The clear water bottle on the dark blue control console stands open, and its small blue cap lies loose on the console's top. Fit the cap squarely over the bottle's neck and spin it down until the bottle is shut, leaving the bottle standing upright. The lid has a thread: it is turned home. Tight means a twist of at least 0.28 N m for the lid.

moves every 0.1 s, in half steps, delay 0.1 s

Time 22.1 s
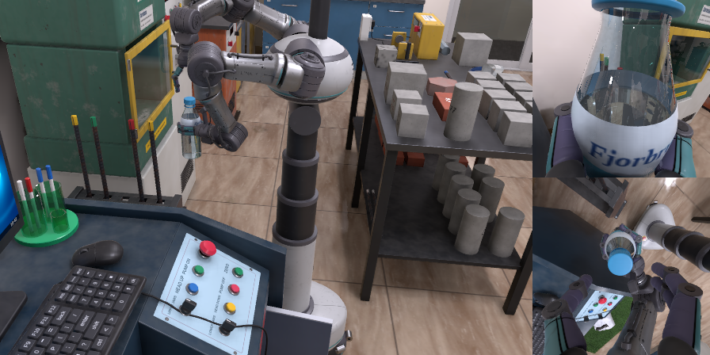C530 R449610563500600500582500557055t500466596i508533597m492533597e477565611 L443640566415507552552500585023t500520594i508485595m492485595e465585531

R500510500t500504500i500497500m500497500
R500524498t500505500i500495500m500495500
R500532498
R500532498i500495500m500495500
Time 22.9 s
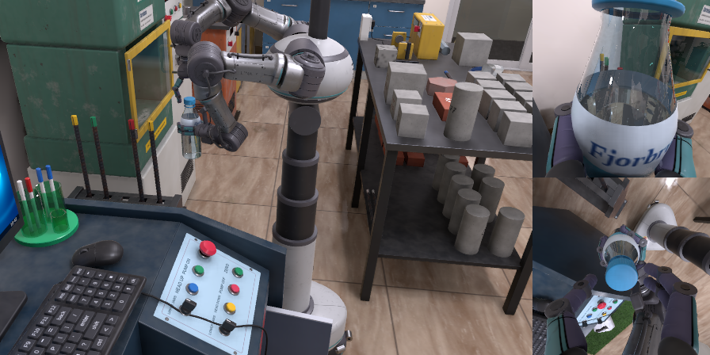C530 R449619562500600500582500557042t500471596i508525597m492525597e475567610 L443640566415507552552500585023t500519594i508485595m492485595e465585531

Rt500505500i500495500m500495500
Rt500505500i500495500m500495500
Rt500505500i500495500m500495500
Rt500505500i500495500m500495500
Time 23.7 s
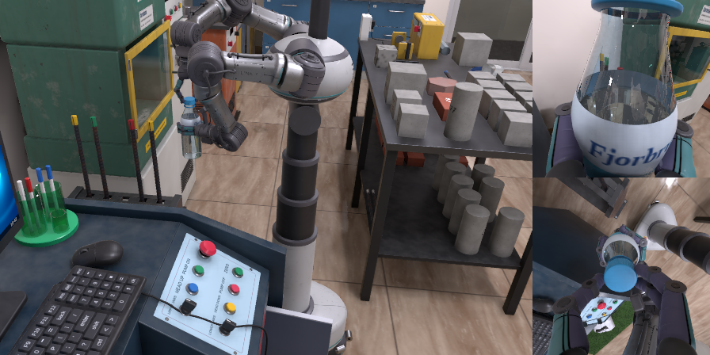C530 R449619562500600500582500557026t500480597i508518597m492517597e475567610 L443640566415507552552500585023t500519594i508484596m492485595e465585531

R500498500500514502500t500530483i500474488m500475488
R500498500500538502500t500536474i500469482m500469482 Li500512497
R500498500500564500500
R500498500500586500500i500469482
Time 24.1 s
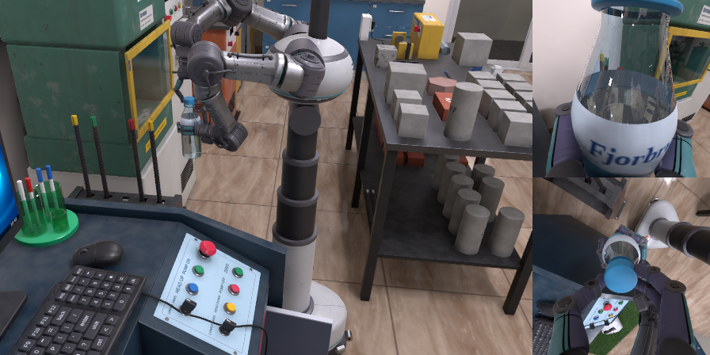C530 R449619562500600500589500546022t500482595i508516596m492515596e476567610 L443640566415507552552500585023t500519594i508485595m492485595e465585531

R500498500500598500500
R502498500500604502500
R500498500500606502500
R500498500500608500500e504496498
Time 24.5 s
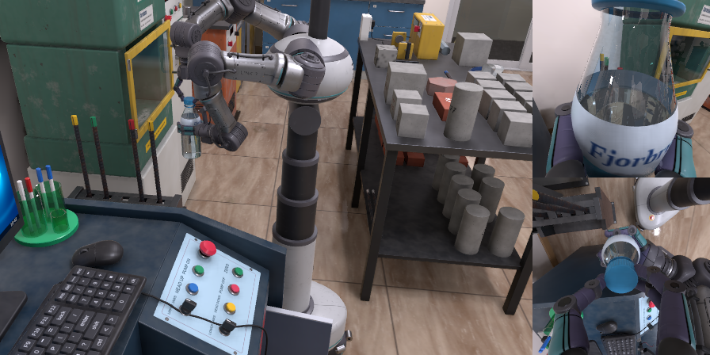C530 R449619562500600500595500470021t500483595i508516596m492515596e478564607 L443640566415507552552500585023t500519594i508485595m492485595e465585531

R500498500500606500500
R500498502500606502500e498500502
R502498500500608502500
R502498500500608500500e500500502
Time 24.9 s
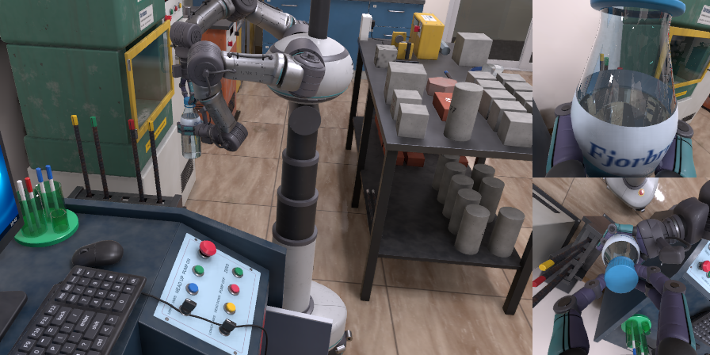C530 R449619562500600500555500416021t500483595i508516596m492515596e478564607 L443640566415507552552500585023t500519594i508485595m492485595e465585531

R500496500500606500500e498500502
R500498500500606500500
R500498500500608500500e502500500
R502498500502608500500e496506502
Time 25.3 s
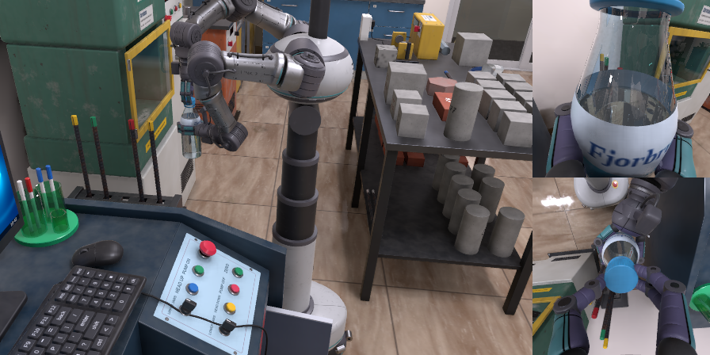C530 R449619562500600500470500405021t500483595i508516596m492515596e479564607 L443640566415507552552500585023t500519594i508485595m492485595e465585531

R502496502502608500500
R502496500500606500500e500498500
R502498500500588500500
R500498500500562500500
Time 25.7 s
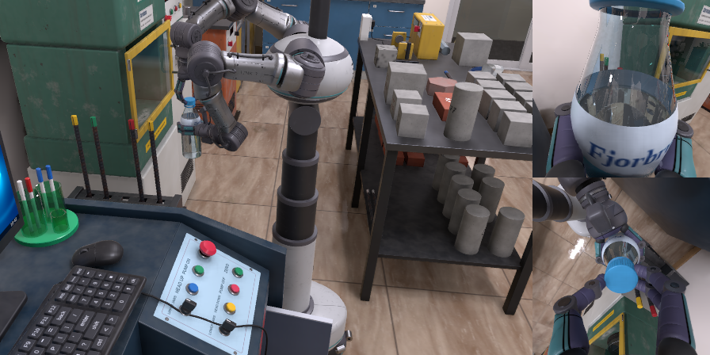C530 R449619562500600500416500445021t500483595i508516596m492515596e478564607 L444640566415507552552500585023t500519594i508485595m492485595e465585531

R500498500500542500500e500500500
R502496500500536500500
R502496500500536500500e496502502
R502498500500534500500
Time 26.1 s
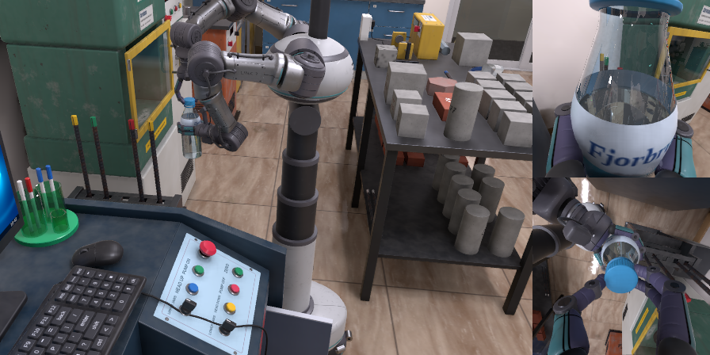C530 R449619562500600500402500480021t500483595i508516596m492515596e479564607 L443640566415507552553500585023t500519594i508485595m492485595e465585531

R500498500500534500500
R500498500500492500500 L500498500i500510498
R502498500 L502498500500500500500
hold
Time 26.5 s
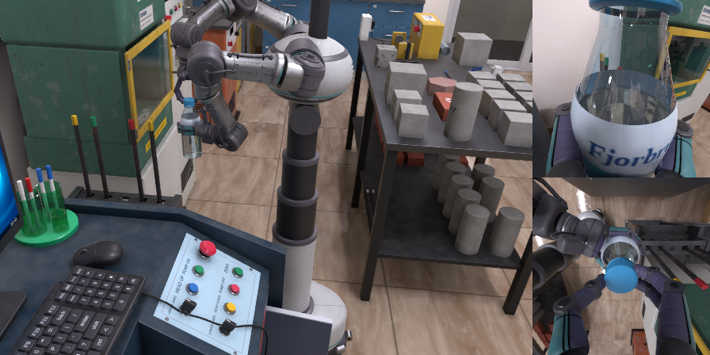C530 R449619562500600500400500495021t500483595i508516596m492515596e478564607 L443640565415507552553500585023t500519594i508485595m492485595e465585531

hold
hold
R500498500500518500500
R500498500500534500500
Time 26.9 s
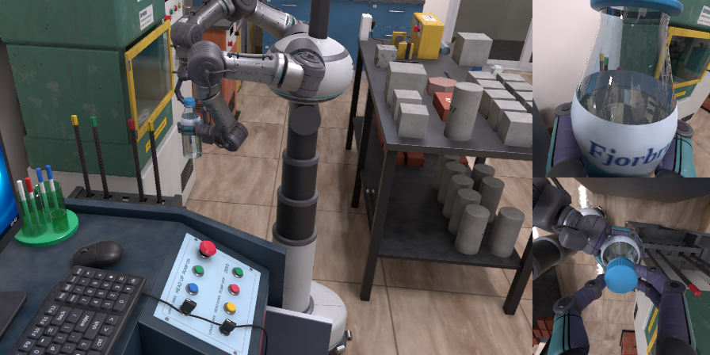C530 R449619562500600500400500491021t500483595i508516596m492515596e479564608 L444640565415507552553499585023t500519594i508485595m492485595e465585531

R502498500500534500500e500500500
R502498500500526500500
R500500500500514500500
Re494506502
